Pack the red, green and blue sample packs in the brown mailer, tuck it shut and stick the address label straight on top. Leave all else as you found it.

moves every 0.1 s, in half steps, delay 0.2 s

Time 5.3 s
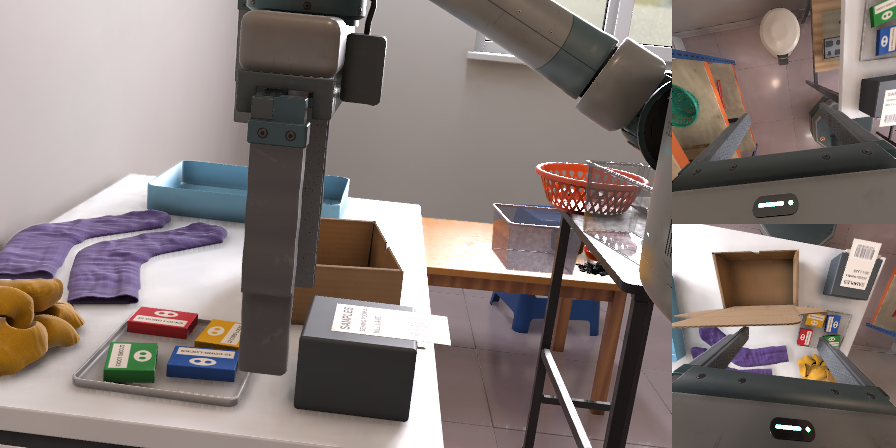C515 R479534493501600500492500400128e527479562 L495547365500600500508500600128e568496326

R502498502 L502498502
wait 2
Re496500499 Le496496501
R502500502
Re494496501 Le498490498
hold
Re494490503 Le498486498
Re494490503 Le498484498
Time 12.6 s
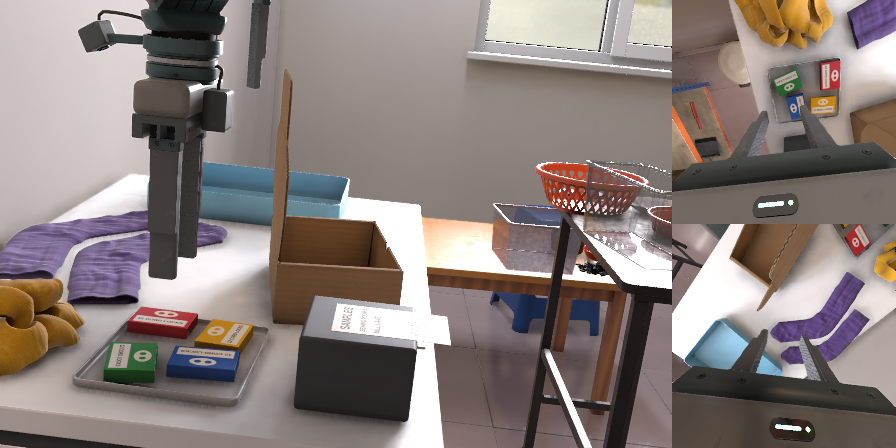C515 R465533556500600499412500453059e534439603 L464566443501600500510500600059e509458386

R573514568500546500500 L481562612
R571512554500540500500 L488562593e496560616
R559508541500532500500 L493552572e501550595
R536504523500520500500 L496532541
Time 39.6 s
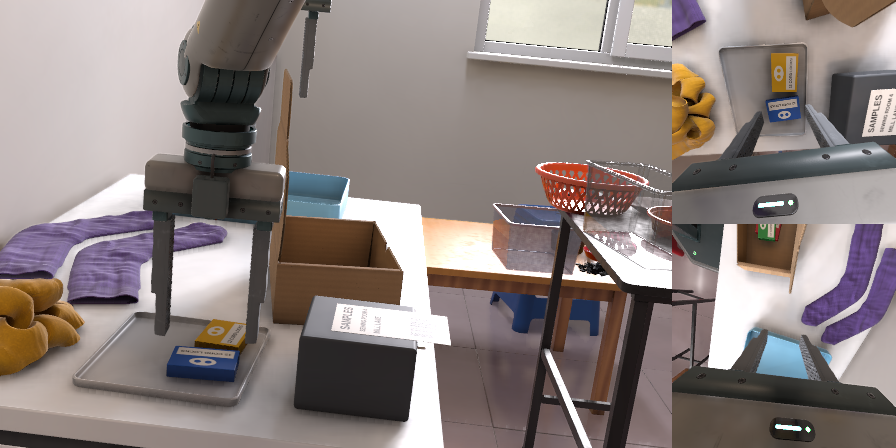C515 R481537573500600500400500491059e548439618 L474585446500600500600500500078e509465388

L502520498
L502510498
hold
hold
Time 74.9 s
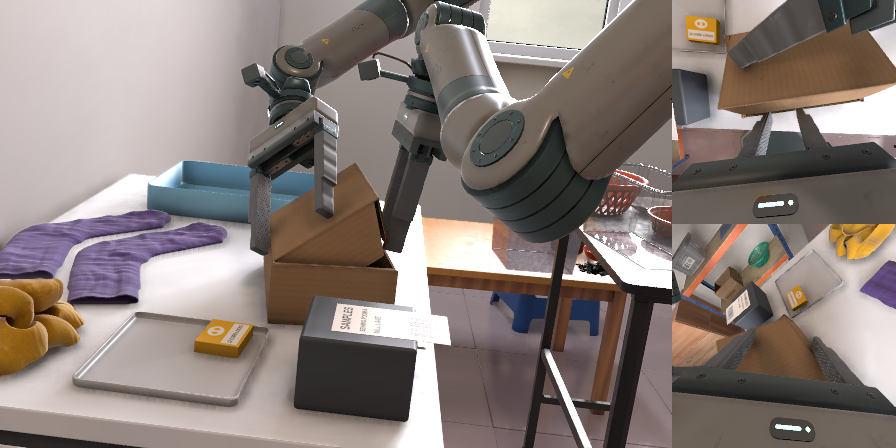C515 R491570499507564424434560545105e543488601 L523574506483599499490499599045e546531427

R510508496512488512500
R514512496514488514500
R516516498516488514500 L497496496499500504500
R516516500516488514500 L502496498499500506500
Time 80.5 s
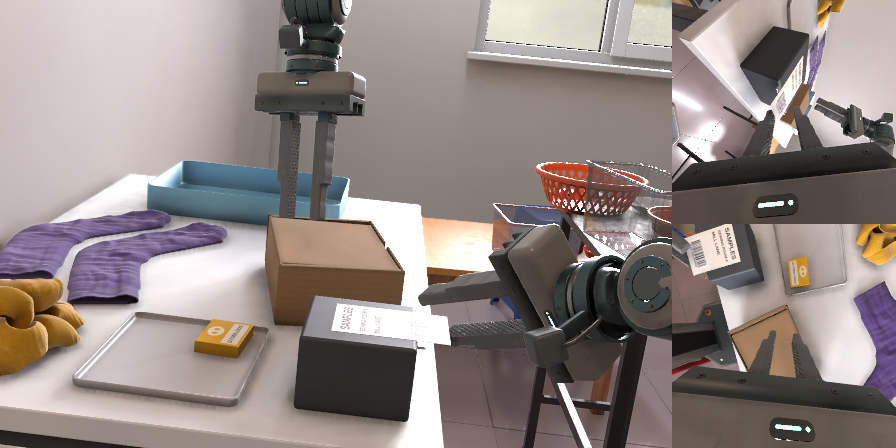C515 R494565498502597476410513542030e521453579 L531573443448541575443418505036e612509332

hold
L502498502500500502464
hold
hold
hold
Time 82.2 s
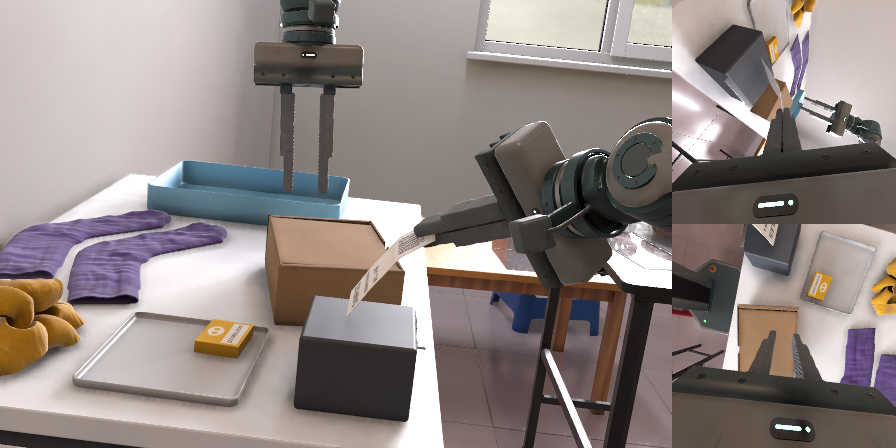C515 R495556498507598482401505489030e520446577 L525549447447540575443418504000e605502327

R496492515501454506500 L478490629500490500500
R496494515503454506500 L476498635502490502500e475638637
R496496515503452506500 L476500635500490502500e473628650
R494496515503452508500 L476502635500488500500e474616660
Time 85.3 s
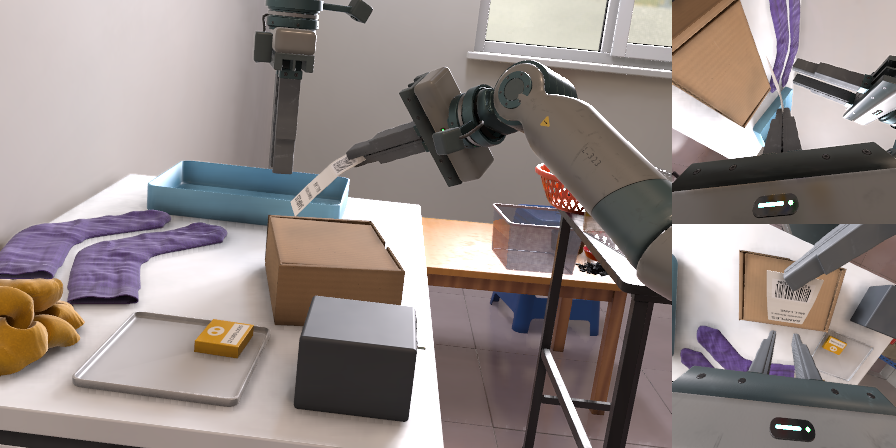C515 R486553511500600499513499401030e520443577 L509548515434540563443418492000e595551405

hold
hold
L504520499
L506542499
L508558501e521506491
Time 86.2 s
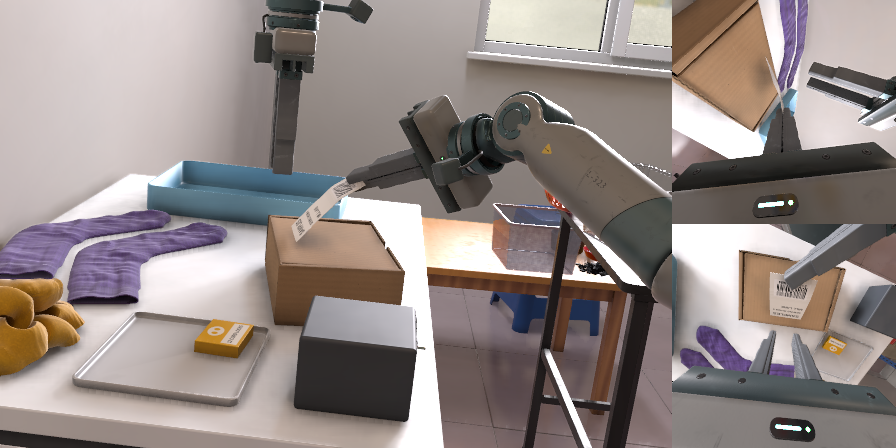C515 R487554511500600499512499401030e520444577 L511558515434540563443418492000e600552404

R530568499 L516538501
R526568500e496544486 L516536501
R522564501 L514534500
R514556500 L512532500e508500497
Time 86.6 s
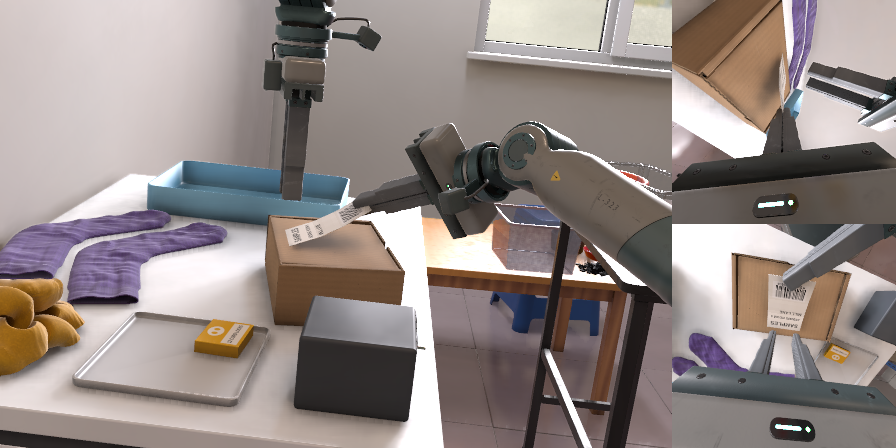C515 R491563511500600499513499401030e519448577 L513565516434540563443418492000e604552404

R510548498 L510528500e505500495
R506538499 L508518499e499500496
R504528499 Le500500498
R502516500
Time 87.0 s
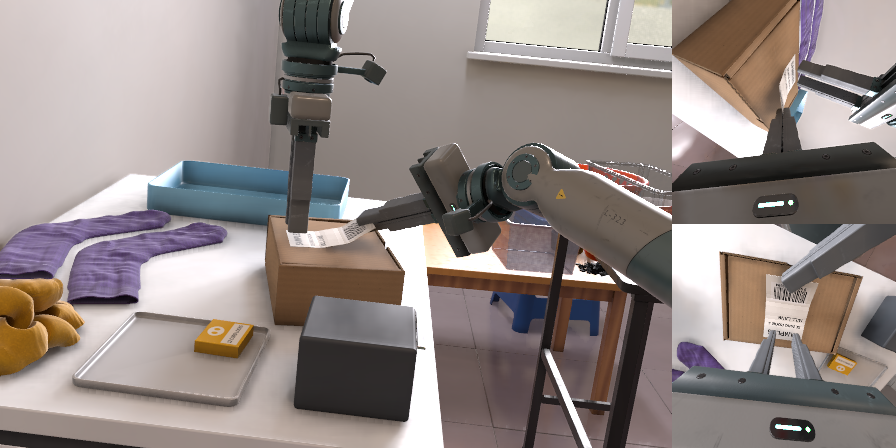C515 R493574511500600499513499401030e519456575 L515570516433540563443418492000e607552404

hold
L502498500
hold
hold
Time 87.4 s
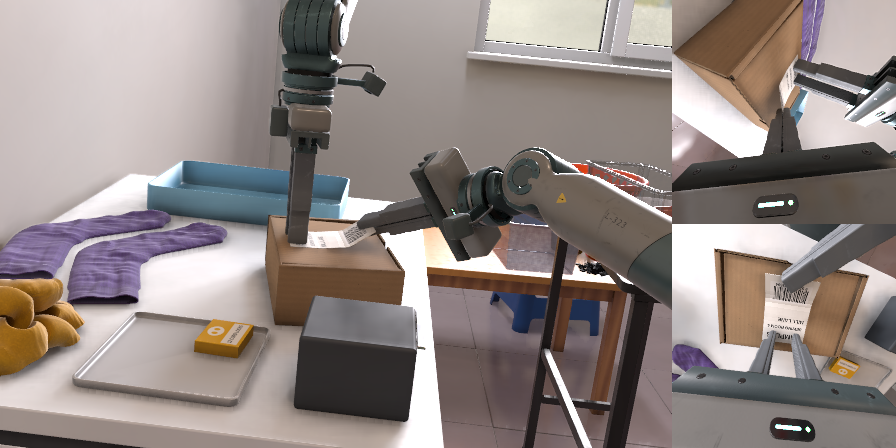C515 R493576511500600499512499401030e519457574 L515571516434540563444418493000e607552404

L502496500500500500513
L504494499
L516494501
L533496503
L545496505
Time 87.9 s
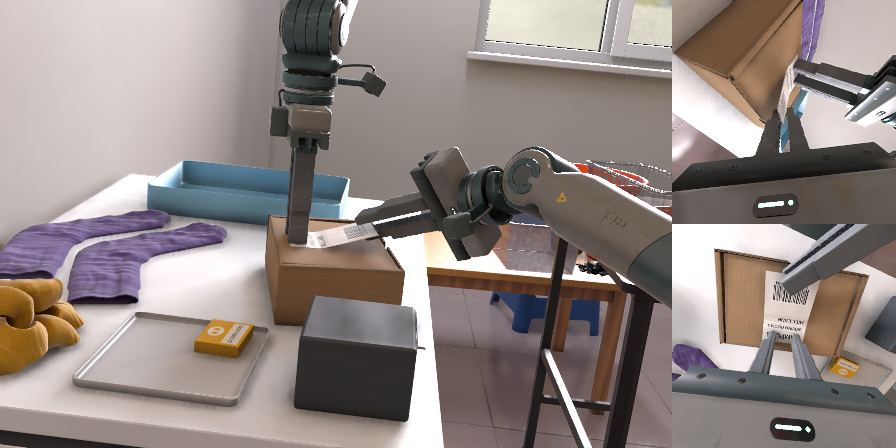C515 R493576511500600499512499401030e519457574 L515570516434540563443418493013e608552404

L549498504
L551498504
L549502504
L541516506
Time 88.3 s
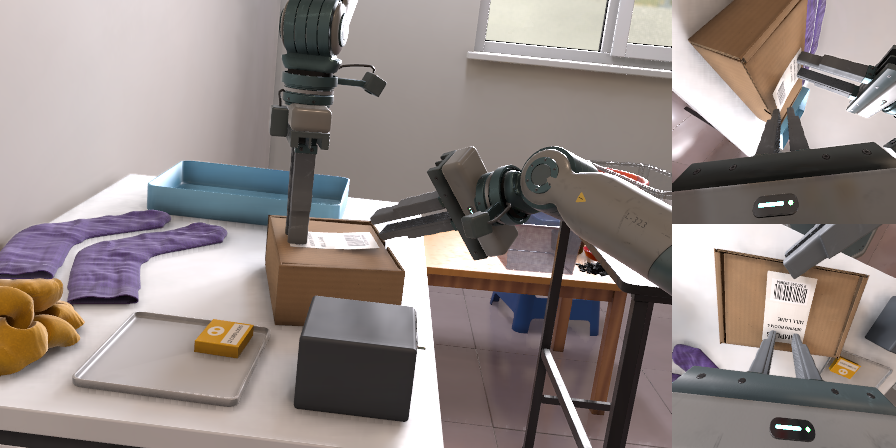C515 R493576511500600499512499401030e519457574 L522570517434540563443418493013e616552405

L529534506e527498504
L515550504
R504502499 L505554503
R518504501 L494548501
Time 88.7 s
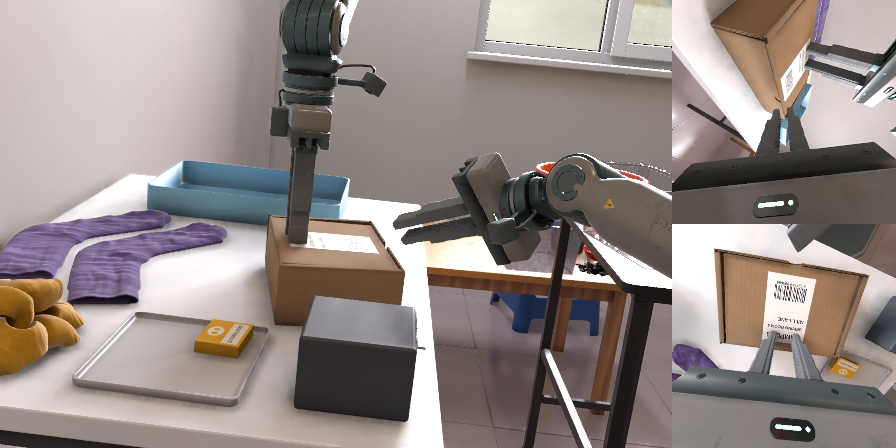C515 R493576511500600499512499401030e519457574 L529573518433540563443418493013e622552406

R537504504 L490536500
R556504506 L490520500
R564506506
R566506506e512516524
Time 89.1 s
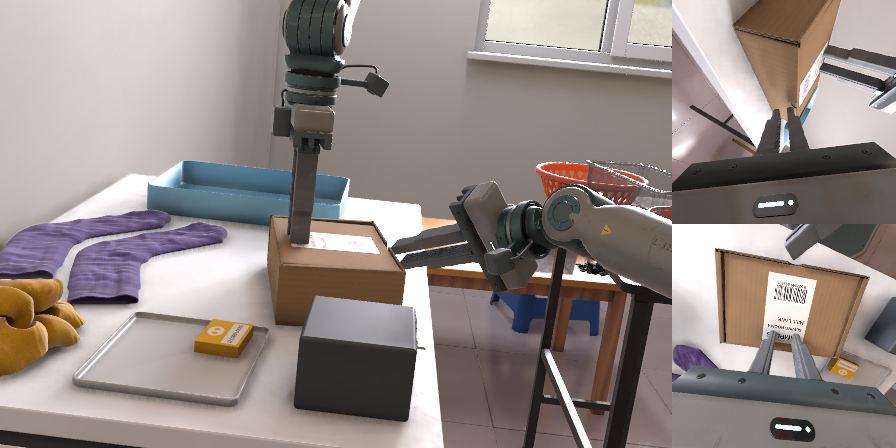C515 R495576511499600499513500401030e520457576 L528581518433540563444418492013e623552407

R564506506e517528532
R564506506e517528530
R564506508e516524528
R562506507
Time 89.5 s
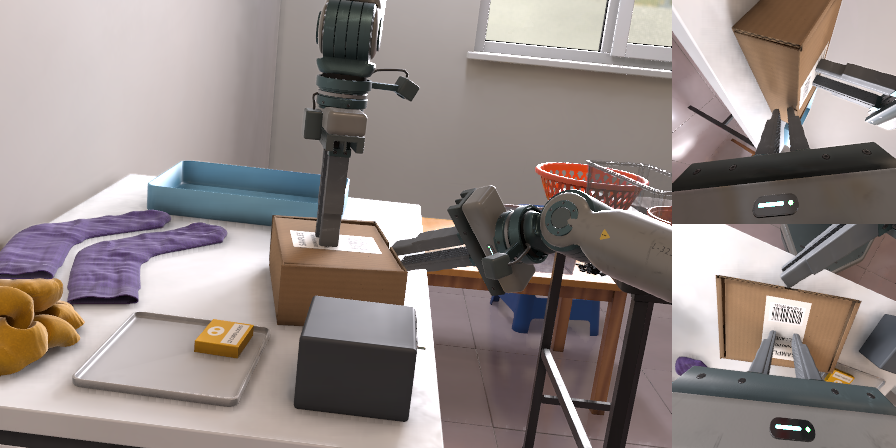C515 R505576512498600500513500401030e522459580 L528581518433539564444417492014e623552407

R557502505 L500506498
R543486503 L512502500
R525468502 L527498502
R506452501 L539496504e526498500
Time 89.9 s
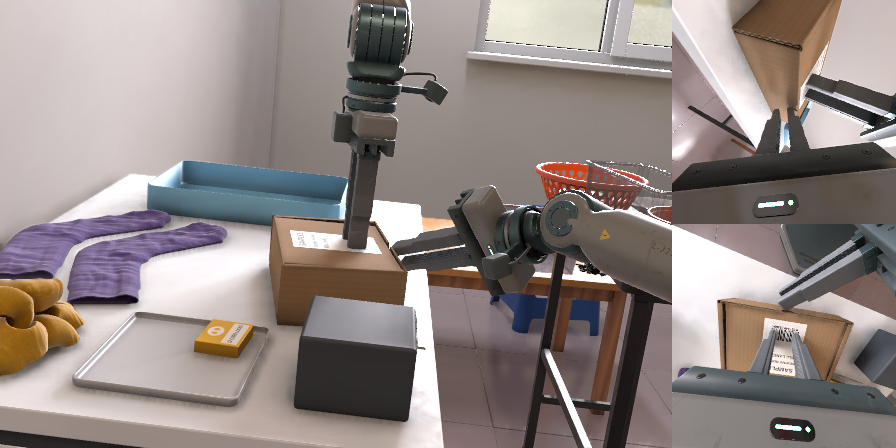C515 R513576513498600499513500401030e523461583 L528581518433539564444417492014e623552407

R504450499 L539488504
R504466499 L529490502
hold
R502494498
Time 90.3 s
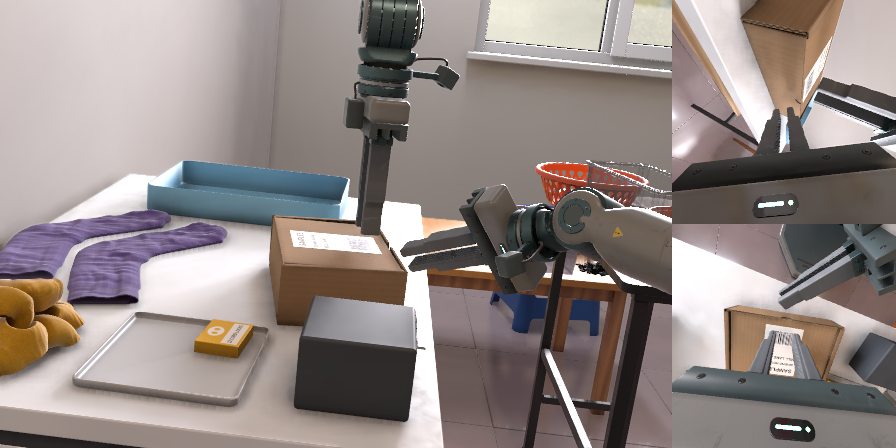C515 R516570514500600499512499401030e524456586 L533580519434540563444418493013e628551407

hold
hold
hold
R500486516500500500540 L507486483500500500540
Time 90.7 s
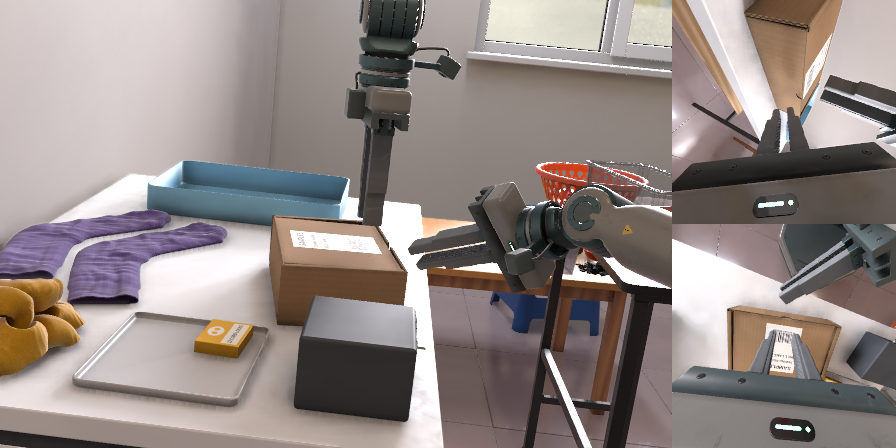C515 R516568514500600499512499401030e524456586 L534580519434540563443418493013e628551408

R499470535500500500540 L511474464500500500540
R495452559500500502540 L515460441500500500540
R493440572500500502526e536444563 L519450426500500500537e505490457
R495434582 L521444416e507480412
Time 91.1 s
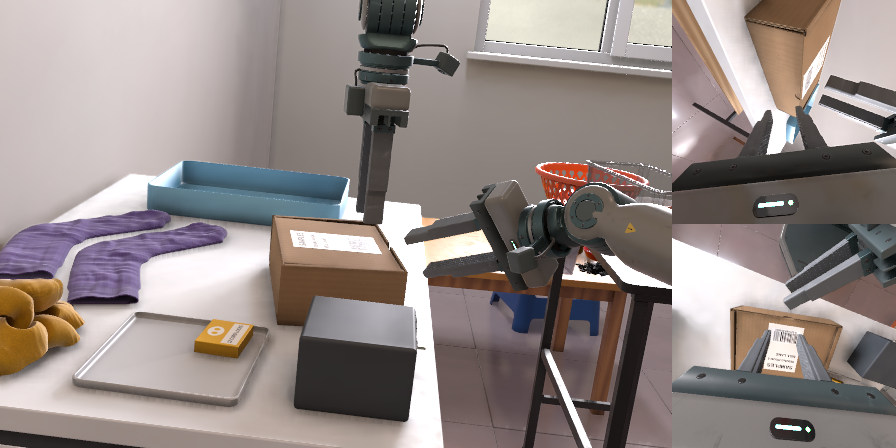C515 R516566517500600499512499401072e526452591 L535578516434540563443418493053e629550403

R495434582 L521444416e504476408
R495444572 L517452427e497474417
R496458553 L514464445502500502500
R497474531502500498500 L507478469
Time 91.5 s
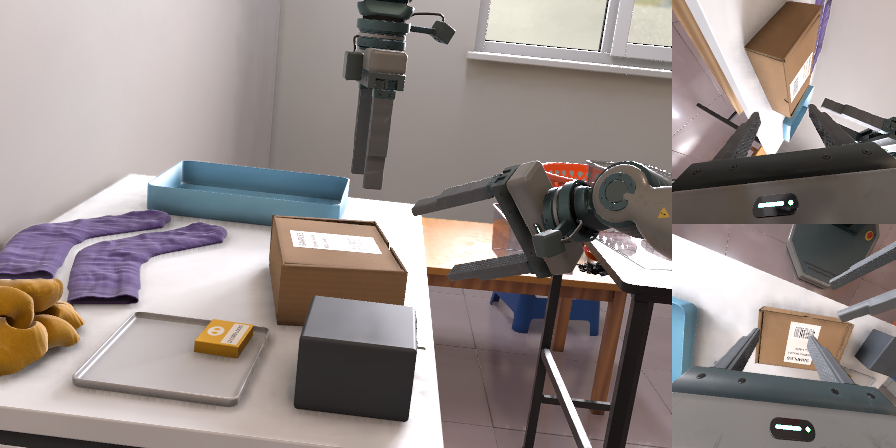C515 R514555531499600499512499401089e534442603 L538569502434541563443418493090e631547388

hold
L501494496
hold
hold
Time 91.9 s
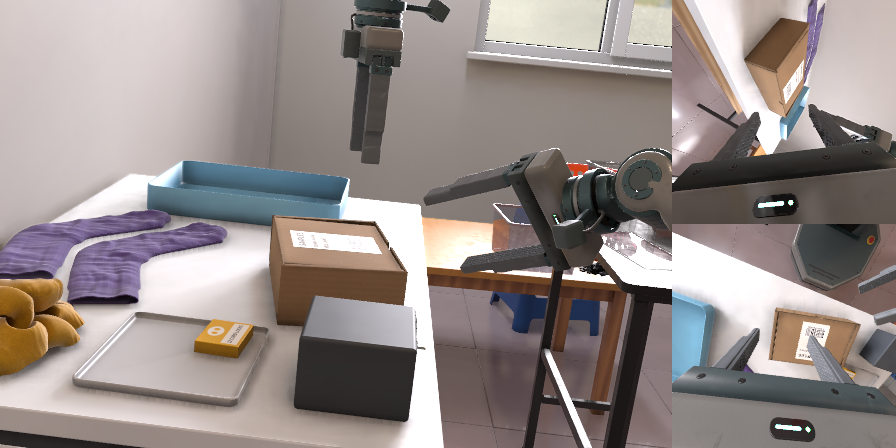C515 R513551536500600499513499401089e536440606 L540565497434540563443418492090e631545384

hold
hold
hold
hold
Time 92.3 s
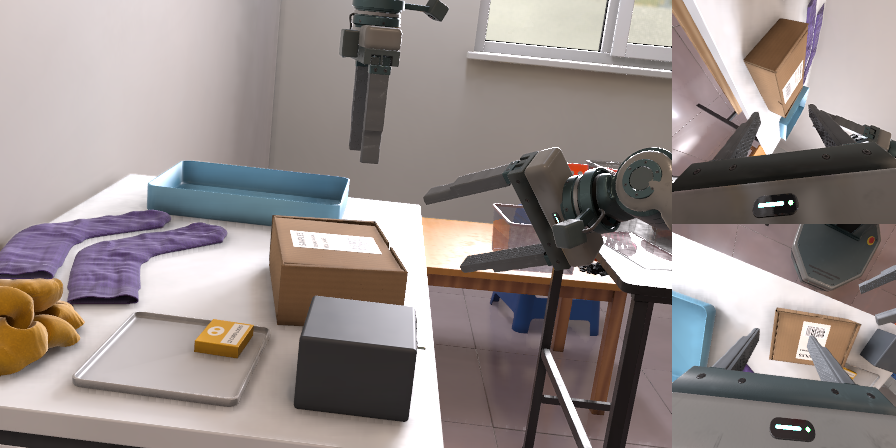C515 R513551536500600500513500401089e536440606 L539565497434540563444418492090e632545384

hold
hold
hold
hold
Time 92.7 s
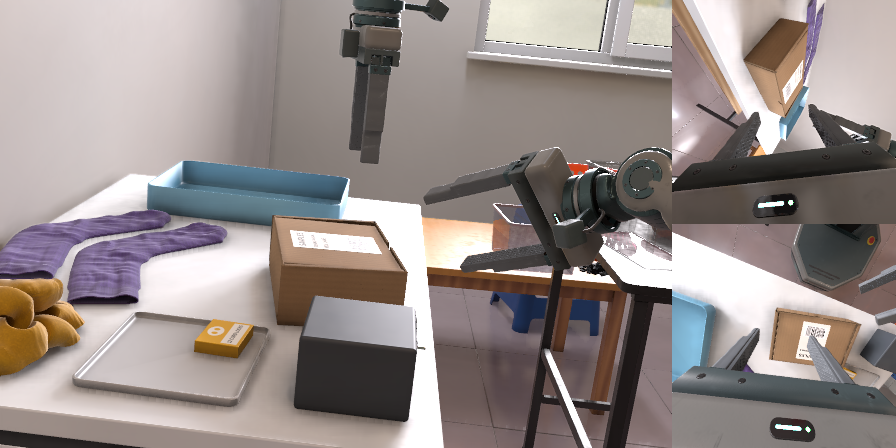C515 R513551536500600500513500401089e536440606 L539565497434540563444418492090e632545384

hold
hold
hold
hold
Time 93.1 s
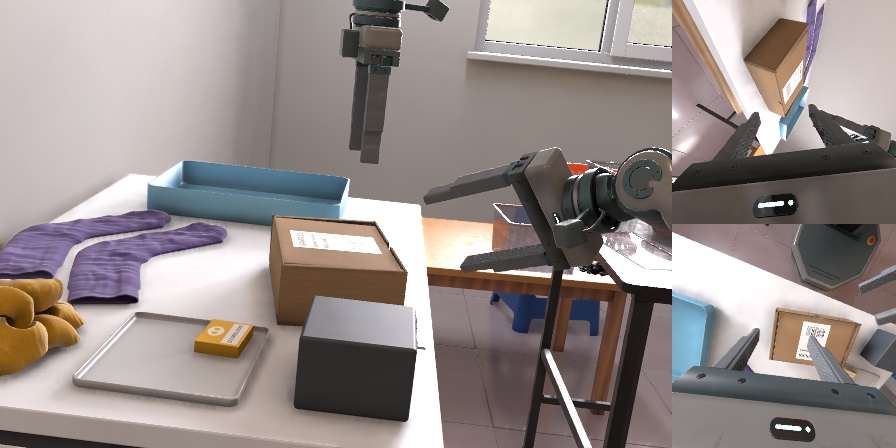C515 R513551536500600500513500401089e536440606 L539565497434540563444418492090e632545384

done
